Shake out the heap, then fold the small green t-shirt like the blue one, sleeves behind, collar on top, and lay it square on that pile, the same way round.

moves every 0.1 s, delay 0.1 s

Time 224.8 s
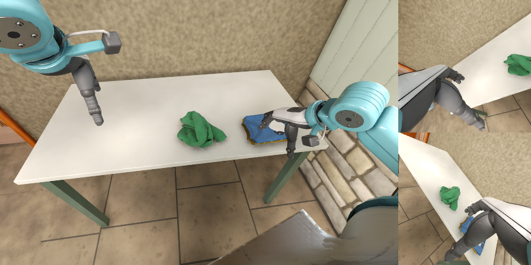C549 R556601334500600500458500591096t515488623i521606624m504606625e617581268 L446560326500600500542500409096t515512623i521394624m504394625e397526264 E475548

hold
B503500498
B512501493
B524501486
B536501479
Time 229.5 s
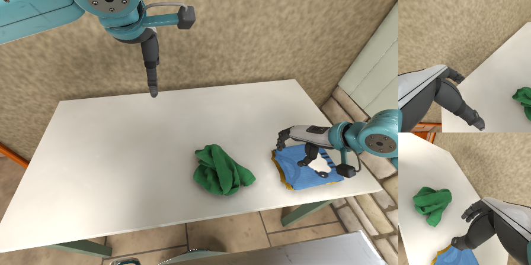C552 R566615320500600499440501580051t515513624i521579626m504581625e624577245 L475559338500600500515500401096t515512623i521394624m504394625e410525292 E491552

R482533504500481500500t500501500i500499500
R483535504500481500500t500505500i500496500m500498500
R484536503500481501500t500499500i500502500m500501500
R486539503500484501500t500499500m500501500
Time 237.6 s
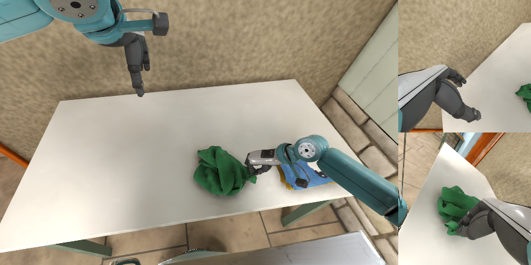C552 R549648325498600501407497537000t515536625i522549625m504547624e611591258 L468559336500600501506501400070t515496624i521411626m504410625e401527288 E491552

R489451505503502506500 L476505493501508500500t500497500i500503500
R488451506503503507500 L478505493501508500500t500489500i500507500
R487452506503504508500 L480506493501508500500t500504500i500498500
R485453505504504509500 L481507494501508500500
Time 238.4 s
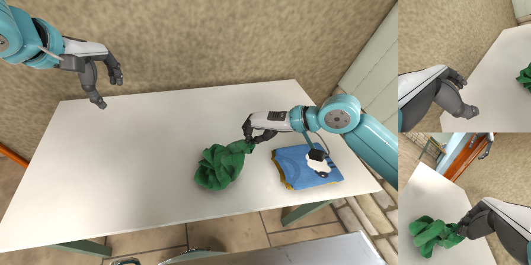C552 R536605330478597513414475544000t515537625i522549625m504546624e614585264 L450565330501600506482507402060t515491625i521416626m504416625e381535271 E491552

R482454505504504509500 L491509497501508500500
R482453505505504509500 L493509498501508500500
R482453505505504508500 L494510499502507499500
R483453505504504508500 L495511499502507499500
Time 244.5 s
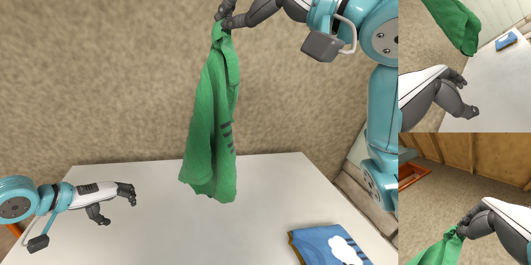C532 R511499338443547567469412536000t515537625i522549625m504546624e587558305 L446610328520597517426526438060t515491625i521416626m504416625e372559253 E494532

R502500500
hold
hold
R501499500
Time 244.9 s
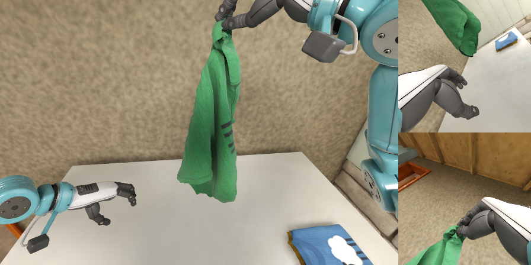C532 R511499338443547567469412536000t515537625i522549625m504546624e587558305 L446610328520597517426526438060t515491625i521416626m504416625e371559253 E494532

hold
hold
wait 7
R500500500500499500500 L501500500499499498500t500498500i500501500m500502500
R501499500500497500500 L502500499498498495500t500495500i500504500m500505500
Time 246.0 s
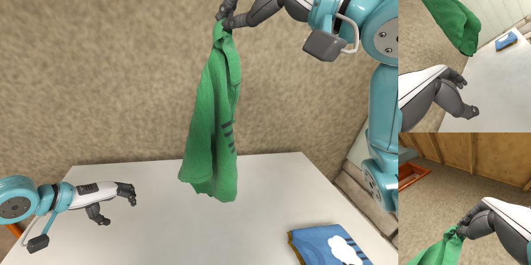C532 R511498338443547567469412536000t515537625i522549625m504546624e587558305 L446610328520597517426526438060t515491625i521416626m504416625e371559253 E494532

R501499501500495500500 L504499499498497492500m500505500
R501499501500494500500 L505499499497496490500t500496500i500505500m500505500
R501498501500493501500 L506500499496494487500t500496500i500505500m500504500
R502497501500491501500 L507500498495493484500t500500499i500501500m500501500
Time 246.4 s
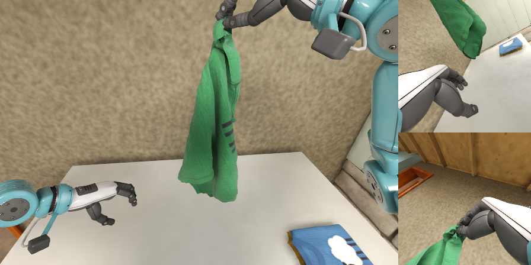C532 R511498338439547564467412533000t515537625i522549625m504546624e588558304 L448610328529595514432531434051t515486625i521420626m504421625e371560252 E494532

R502497501500491500500 L508500497494494483500t500491499i500506499m500503499
R502497501500491500500 L508500498495494484500t500499500i500501500m500501500
R502497501500490500500 L509500498495493484500t500494499i500505499m500503499
R501497501500490500500 L509500498495493483500t500502500i500499500m500500501
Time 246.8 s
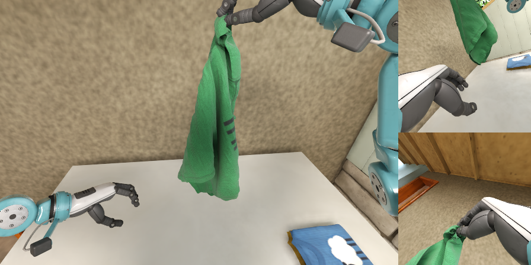C532 R512497338431547555463412529000t515537625i522549625m504546624e590559303 L452609327550586511448540425041t515481624i521425625m504424625e371564249 E494532

R501497502500491500500 L509500497495494483500m500499500
R501497501500491500500 L508500497495494484500
R501497501500490500500 L509500497494493484500
R502497501500490501500 L510501497494493483500
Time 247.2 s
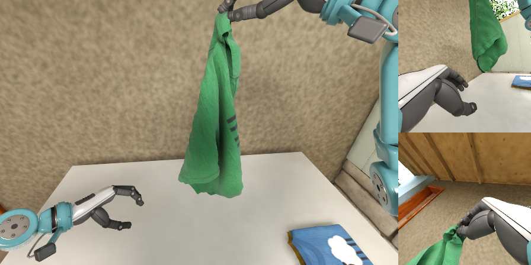C532 R512496338424547545459412523000t515537625i522549625m504546624e590559303 L457609325569572510466544417043t515482624i521424625m504424625e372571246 E494532

R502498502500491500500 L510501497495493483500
R501498502500491500500 L509501497495493484500
R501497501500491500500 L509500497495494484500
R501497502500491500500 L510501497495494484500
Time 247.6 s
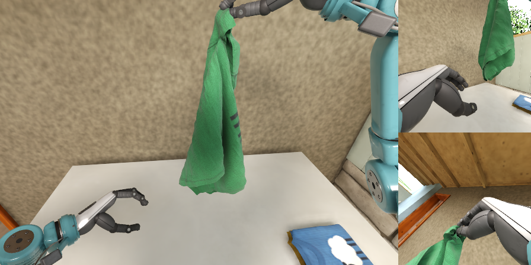C532 R513495339418547533457412517000t515537625i522549625m504546624e588559304 L461608324583554513486543411044t515483624i521424625m504423625e376582240 E494532

R501497502500491500500 L510501497495493484500
R501497501500491500500 L510501497495493483500
R501497501500490500500 L509501497495493483500
R501497502500490500500 L510501497494493484500
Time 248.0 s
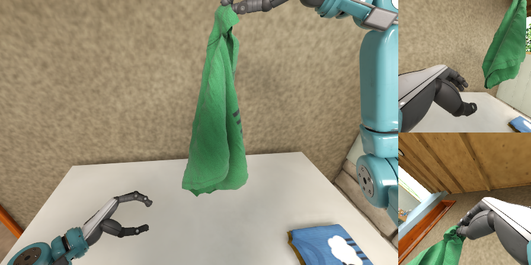C532 R513493339414547521455412511000t515537625i522549625m504546624e584557306 L466608323593533518505537407044t515483624i521424625m504423625e384595233 E494532

R501498502500491500500 L511501497494493484500
R501497501500491500500 L511501496495494483500
R501497501500491500500 L511501496495494483500
R501497502500491500500 L511501496495493484500
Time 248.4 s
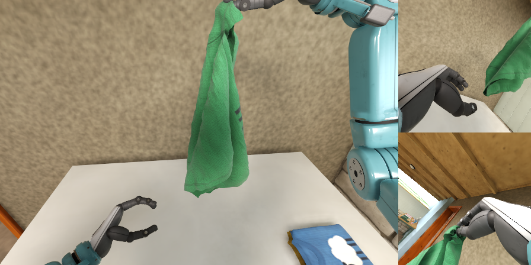C532 R513492339412547509454412504000t515537625i522549625m504546624e580555308 L470607322596512526522525406044t515483624i521424625m504423625e395607224 E494532

R501498502500491500500 L511501497495493484500
R501498502500491500500 L511500497495493484500
R500497501500492500500 L510500497495494486500
R500498501500494500500 L508500497496495488500
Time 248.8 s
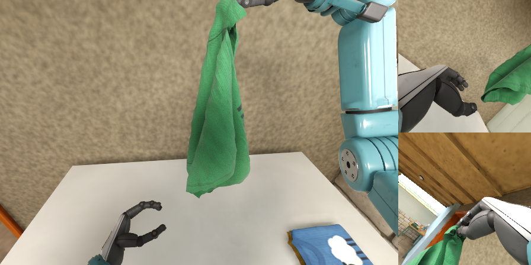C532 R514491339412547496454411498000t515537625i522549625m504546624e576551309 L475607321593491535536510407044t515483624i521424625m504423625e411615216 E494532

R500499501500495500500 L506501498497497491500
R500499501500496500500 L504501499498498494500
L502500499
hold
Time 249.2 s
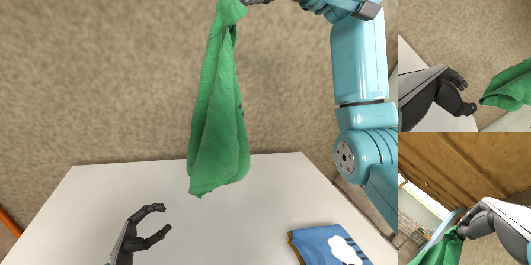C532 R514491339412547489454411494000t514537625i522549625m504546624e573548310 L477607320589480541542500409044t515483624i521424625m504423625e421618211 E494532

L500500500500500500500
hold
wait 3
R499500500
hold
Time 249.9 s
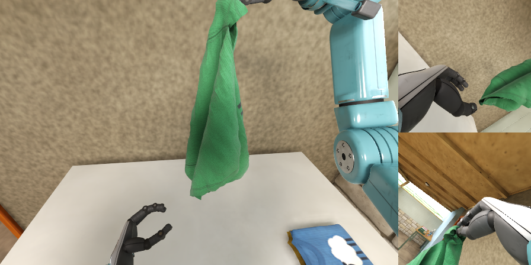C532 R514490339412547489454411494000t514537625i522549625m504546624e573548310 L477607320589479541542500409044t515483624i521424625m504423625e422618211 E494532

R499500500
hold
hold
hold
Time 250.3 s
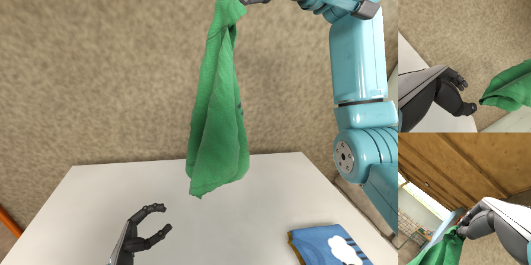C532 R513490339412547489454412494000t514537625i522549625m504546624e573548310 L477607320589479541542500409044t515483624i521424625m504423625e422618211 E494532

hold
hold
L501500500
L506498503t500499500
L512497507500500499500t500491499i500505499m500503499
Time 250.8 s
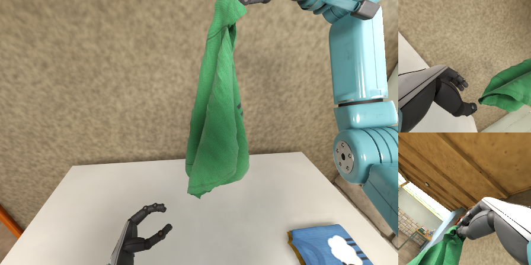C532 R513490339412547489454412494000t514537625i522549625m504546624e573548310 L478607320589479541542500409044t515483624i521424625m504423625e422618211 E494532

L519495511t500498500i500502500m500502500
L525494514501500499500t500494500i500504500
L527493515t501485497i500510498m500505499
L526493515500499499500t500499500i500501500m500500501
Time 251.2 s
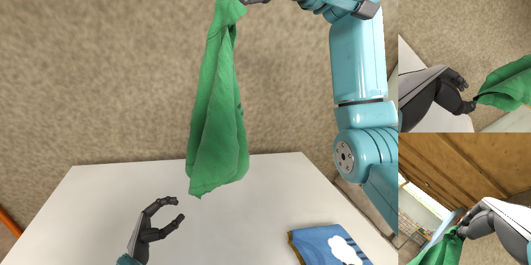C532 R513490339412547489454412494000t514537625i522549625m504546624e573548310 L487604325588477541542500409035t515477624i521428625m504425625e427620217 E494532

L526493515t500505501i500497501m500501501
L525494514501500499500t499510502m500499501
L521495512
L515496509
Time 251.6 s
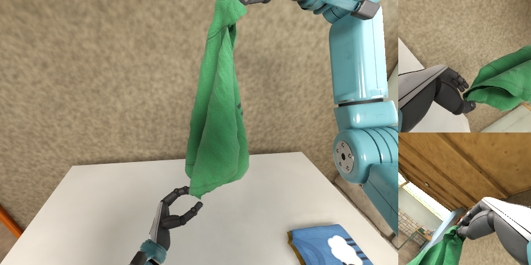C532 R513490339412547489454412494000t514537625i522549625m504546624e573548310 L498601332588476541543500410036t515478624i521427626m504427626e437621224 E494532

L508498504
hold
L500500500
hold
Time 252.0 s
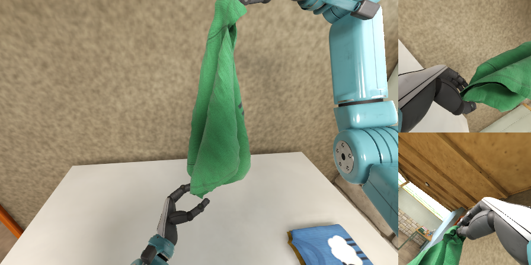C532 R513490339412547489454412494000t514537625i522549625m504546624e573548310 L501601333588476541543500410037t515479625i521427626m504427625e440621227 E494532

hold
hold
hold
hold
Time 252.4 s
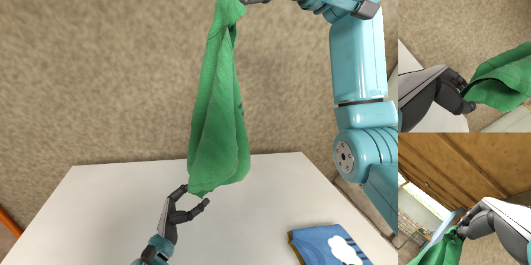C532 R513490339412547489454411494000t514537625i522549625m504546624e573548310 L501601333588476541543500410037t515479625i521427626m504427625e440621227 E494532

hold
hold
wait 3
Lt500494500i500506500m500505500
hold
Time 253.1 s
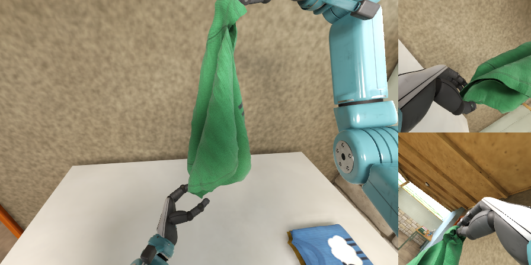C532 R513490339412547489454411494000t514537625i522549625m504546624e573548310 L501601333588476541543500410037t515479625i521427626m504427625e440621227 E494532

Lt500494500i500506500m500505500
Lt500495500i500506500m500505500
Lt500495500i500506500m500505500
Lt500495500i500506500m500505500
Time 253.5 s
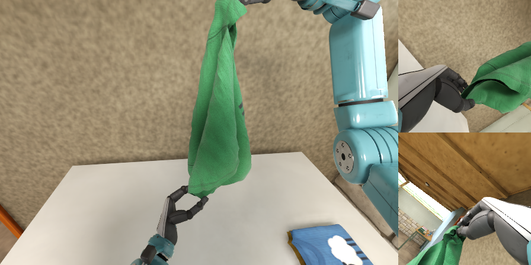C532 R513490339412547489454411494000t514537625i522549625m504546624e573548310 L501601333588476541543500410023t515472625i521435626m504434625e440621227 E494532

Lt500496500i500506500m500505500
Lt500495500i500506500m500505500
Lt500495500i500506500m500505500
Lt500495500i500507500m500505500
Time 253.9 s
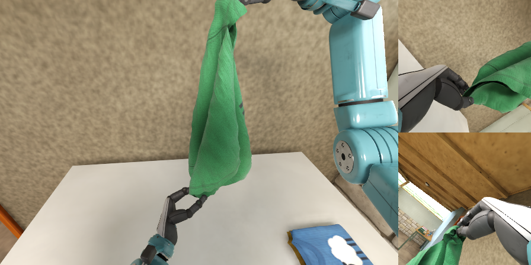C532 R513490339412547489454411494000t514537625i522549625m504546624e573548310 L501601333588476541543500410011t515467625i521442626m504440626e440621227 E494532

Lt500495500i500507500m500505500
Lt500495500i500507499m500506500
Lt500495500i500507498m500506500
Lt500494499m500506499
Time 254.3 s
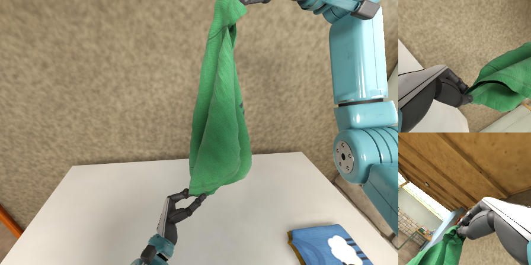C532 R513490339412547489454411494000t514537625i522549625m504546624e573548310 L501601333588476541543500410001t515463625i521448626m504446626e440621227 E494532

Lt500493499m500506499
Lt500491497i499506498m500502499
Lt502478492i498515494m500505497
Lt504466484i497523489m501510494
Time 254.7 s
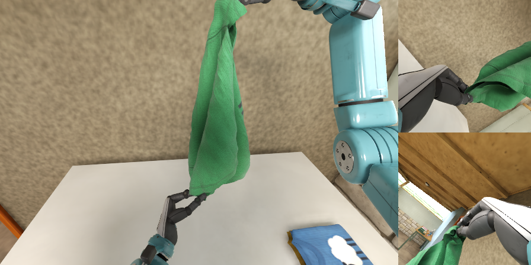C532 R513490339412547489454411494000t514537625i522549625m504546624e573548310 L501601333588476541543500410000t515462626i522449626m504450626e440621227 E494532

Lt505462480i496526486m501511493
Li495525487
hold
hold
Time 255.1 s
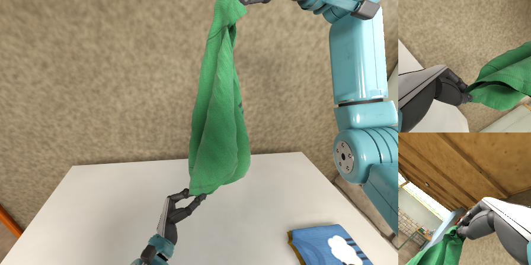C532 R513490339412547489454411494000t514537625i522549625m504546624e573548310 L501601333588476541543500410000t515461625i522449626m508449625e440621227 E494532

hold
hold
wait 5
R504500501498501500500 L498497500502501501500
R508500501495503500500 L496494499503502502500
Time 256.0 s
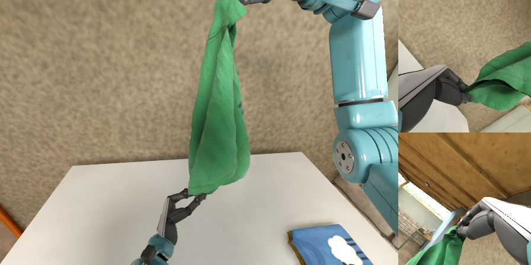C532 R513490339412547489454411494000t514537625i522549625m504546624e573548310 L501600333588476541543500409000t515461625i522449626m508449625e440621227 E494532

R513501502493505500500 L494490499505503504500
R517502503491506500500 L493487499507505505500
R521503504488507500500 L491485499509507506500
R523505504485508500500 L490483499511508507500
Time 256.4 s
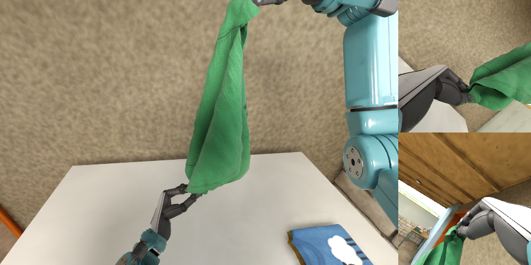C532 R520491341411545490454412509000t514537625i522549625m504546624e578550309 L498596333592478534537511408000t515460625i522449626m508449625e433620231 E494532

R523507504485509500500 L490482498512508508500
R523508504485509500500 L490483498512508509500
R522510503485509500500 L490484498512508508500
R521511503485509500500 L490486498511507508500
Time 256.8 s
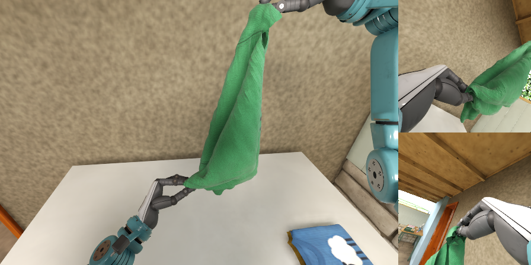C532 R530494342410543492457417534000t514537625i522549625m504546624e588555305 L494589331597485519523531408000t515460625i522449626m508449625e420617238 E494532

R520512503485509500500 L490487498509507510500
R519514502485509500500 L491487498508507511500
R518516502485509500500 L491488498508507512500
R517517502485509500500e525508481 L492490497507507513500e468475519
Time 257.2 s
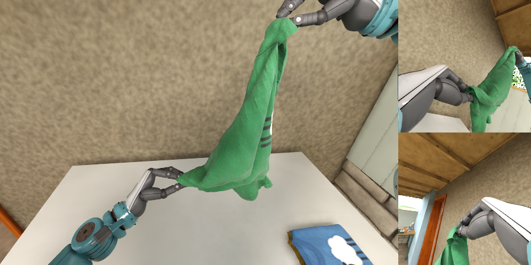C532 R538500343409541495464427558000t514537625i522549625m504546624e598560299 L490583330600498508507546411000t515460625i522449626m508449626e409611245 E494532

R516517501485509500500e525506481 L492490497507507513500e469473518
R515518501484509499500 L492490497507507513500
R513519501484510499500 L492489498506507513500
R512521500485510500500 L493488498506506513500
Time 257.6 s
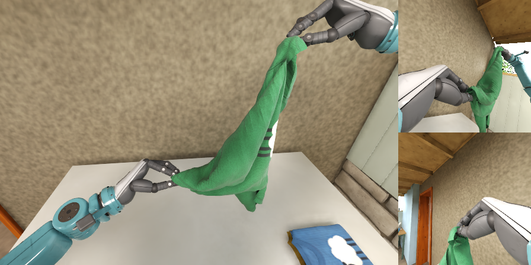C532 R545507344409541498473443578000t515537625i522549625m504546624e608563291 L487580328598518498488555417000t515460625i522449626m508448626e396600252 E494532

R512522499485509500500 L493488499506505514500
R511522499485509500500 L493488500506503515500
R509522500485509500500 L493487502506502515500
R508523499485509500500 L493485504505502514500
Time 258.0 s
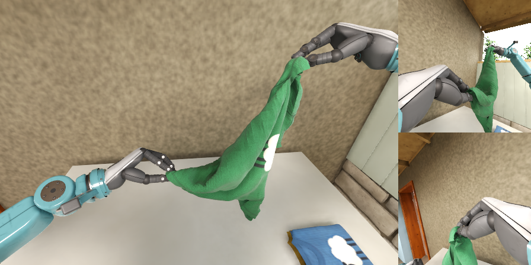C532 R550517344409541502485462591000t515537625i522549625m504546624e616565282 L483575328592539495471557423000t515460625i522449626m508448626e387587259 E494532

R507524498485509499500 L494483505505501514500
R506524498485509499500 L495482505506500515500
R505525498485509500500 L495479506507498515500
R504526498485509500500 L495476508507496514500e492459509
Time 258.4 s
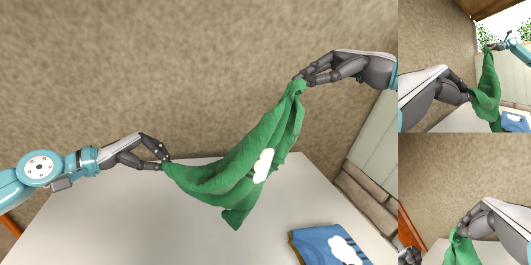C532 R553527344409542505498484599000t515537625i522549625m504546624e622565274 L480569330581558498458556429000t515460625i522449626m508448626e382571264 E494532

R503526497488508501500 L495473509507496513500e494459508
R502528496492507503500 L495471509507495513500e498464508
R501532496497506505500 L495469509508493512500e499469505
R500537496500504506500 L495467508509492510500
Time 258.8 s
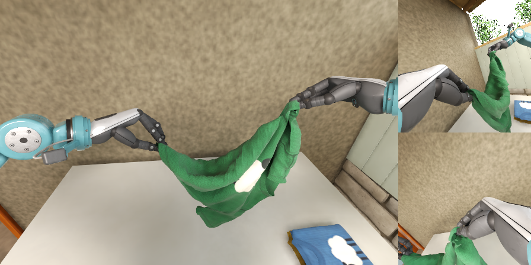C532 R554540342409539510510500599000t515537625i522549625m504546624e626565265 L478558335568573511452555431000t515460625i522449626m508448626e379555268 E494532

R500542495501504507500e499530473 L496465507509491510500
R499546495501504507500 L496464507510491509500
R498550495501504507500 L498462504510491507500
R496553495501504507500 L501460500511491506500
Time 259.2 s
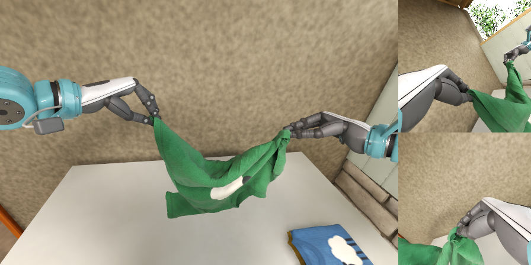C532 R553558341406530516516499599000t515537625i522549625m504546624e626576253 L475542339555578530454558433000t515460625i522449626m508448626e380544270 E494532

R495555494501504507500 L503459498512491504500
R494555494501504507500 L504459498512492503500e506479504
R494550495500504506500 L504464498510493503500
R495542495500503504500 L504469497508495502500
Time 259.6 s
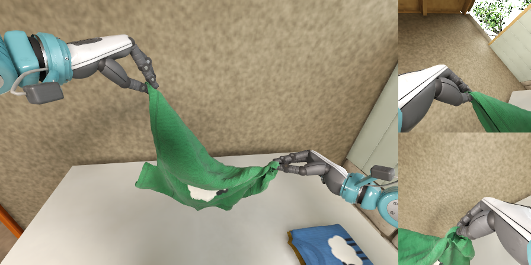C532 R551581338404519522523500597000t515537625i522549625m504546624e618593241 L476525339545574549458566438000t515460625i522449626m508448626e382535272 E494532

R496531496500502503500 L504477497507496501500
R497522498500502502500 L503483498505497501500
R498511499500501501500 L502491499
R499504500
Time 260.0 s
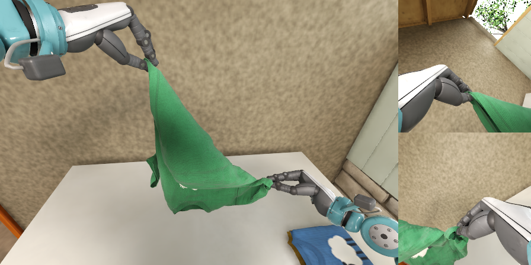C532 R549593337404515526526500597000t515537625i522549625m504546624e612600234 L477515338541571558460571442000t515460625i522449626m508448626e385530274 E494532

hold
hold
hold
hold
